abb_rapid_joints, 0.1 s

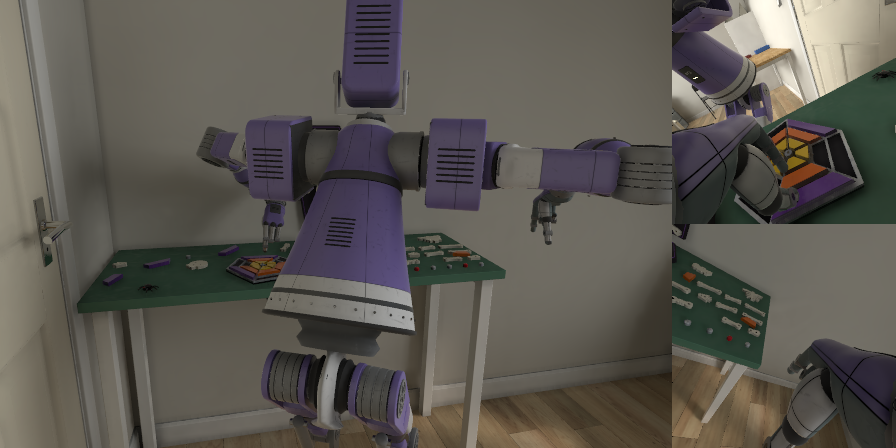R joints 115 113 -90 129 84 -50 8, 360 -406 161, 0 0 -100, 98 17 0, 72, tips 15 -12 123, 15 106 124, 6 44 74, -10 40 66. L joints 123 63 -122 87 119 -98 -132, 351 378 52, -17 13 -98, 89 45 -9, 12, tips 15 -28 124, 15 -66 125, 6 -43 73, -10 -40 66. Torso joints 405. Base. Camera -866 -209 469, 93 27 -25, 28 -96 1
T_ROB_R: MoveAbsJ [115.2,113.0,-90.3,129.3,84.0,-50.1,8.1], vmax, fine, tool0;
T_ROB_R: g_MoveTo 71.8;
T_ROB_R: Set_thumb [15.1,-12.3,123.0];
T_ROB_R: Set_index [15.3,105.6,123.7];
T_ROB_R: Set_middle [6.0,43.5,74.2];
T_ROB_R: Set_ring [-10.0,40.0,65.8];
T_ROB_L: MoveAbsJ [122.7,62.6,-122.4,86.8,118.8,-98.3,-131.6], vmax, fine, tool0;
T_ROB_L: g_MoveTo 11.6;
T_ROB_L: Set_thumb [14.9,-27.9,124.0];
T_ROB_L: Set_index [14.8,-65.8,125.4];
T_ROB_L: Set_middle [6.4,-43.1,73.5];
T_ROB_L: Set_ring [-9.9,-40.3,65.6];
Set_torso [405.2];
Set_base [0.0,0.0,0.0];

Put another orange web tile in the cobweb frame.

T_ROB_R: MoveAbsJ [115.2,113.1,-90.3,129.3,84.1,-50.0,8.1], vmax, fine, tool0;
T_ROB_R: g_MoveTo 71.7;
T_ROB_R: Set_thumb [14.9,-12.0,123.1];
T_ROB_R: Set_index [15.4,105.7,124.1];
T_ROB_R: Set_middle [5.9,43.3,74.7];
T_ROB_R: Set_ring [-10.0,40.1,65.7];
T_ROB_L: MoveAbsJ [122.7,62.7,-122.4,86.9,118.8,-98.4,-131.6], vmax, fine, tool0;
T_ROB_L: g_MoveTo 12.3;
T_ROB_L: Set_thumb [15.0,-27.8,124.1];
T_ROB_L: Set_index [14.8,-66.8,125.4];
T_ROB_L: Set_middle [6.4,-43.9,74.6];
T_ROB_L: Set_ring [-9.9,-40.3,65.7];
Set_base [-0.1,0.1,0.0];
